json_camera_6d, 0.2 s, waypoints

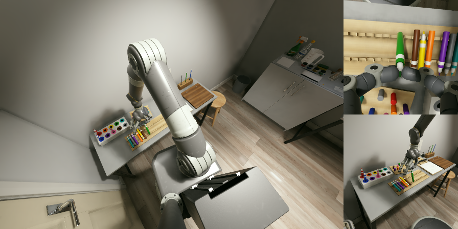R -220 77 928, 5 69 73, -78 48 -40, 3, tips 0 -15 159, 30 106 170, 0 11 161, -30 106 170. Base. Camera 1703, 0 -53 -85
{"arm": {"position": [-0.220, 0.077, 0.928], "rotation": [0.624, 0.546, -0.559, -0.780, 0.480, -0.402], "gripper": 0.003, "thumb": [0.000, -0.015, 0.159], "index": [0.030, 0.106, 0.170], "middle": [0.000, 0.011, 0.161], "ring": [-0.030, 0.106, 0.170]}, "base": [0.000, 0.000, 0.000]}

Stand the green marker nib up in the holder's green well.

{"arm": {"position": [-0.220, 0.077, 0.928], "rotation": [0.624, 0.543, -0.561, -0.779, 0.480, -0.402], "gripper": 0.000, "thumb": [0.000, -0.011, 0.157], "index": [0.030, 0.109, 0.169], "middle": [0.000, 0.007, 0.159], "ring": [-0.030, 0.109, 0.169]}, "base": [0.000, 0.000, 0.000]}
